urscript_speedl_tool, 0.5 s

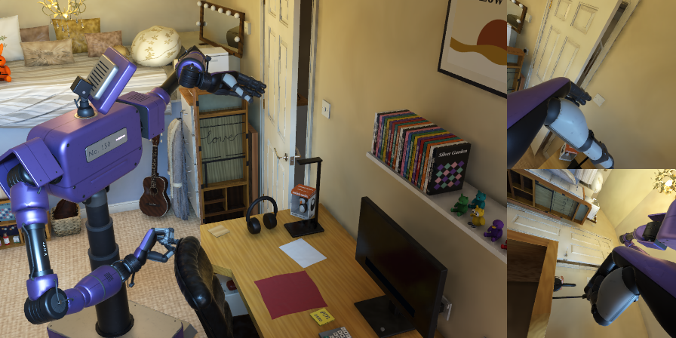R -358 1410 2033, 98 8 20, -14 -49 86, 0, tips 37 77 140, 30 82 217, 11 76 130, -17 70 116, -39 68 104. L 7 751 2354, 87 41 -28, -31 0 -95, 168, tips 26 18 216, 37 -182 218, 7 -183 219, -22 -184 213, -49 -181 180. Camera 2245, 0 44 90, 100 0 0

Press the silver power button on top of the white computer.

speedl(in_tool([0.250, -0.085, 0.046, 0.33, 0.40, 0.76]), a=5) # right
rq_move(255) # right
set_thumb([0.000, 0.000, 0.000]) # right
set_index([0.000, 0.000, 0.000]) # right
set_middle([0.000, 0.000, 0.000]) # right
set_ring([0.000, 0.000, 0.000]) # right
set_little([0.000, 0.000, 0.000]) # right
speedl(in_tool([0.000, 0.000, 0.000, 0.00, 0.00, 0.00]), a=5) # left
rq_move(0) # left
set_thumb([0.000, 0.000, 0.000]) # left
set_index([0.000, 0.000, 0.000]) # left
set_middle([0.000, 0.000, 0.000]) # left
set_ring([0.000, 0.000, 0.000]) # left
set_little([0.000, 0.000, 0.000]) # left
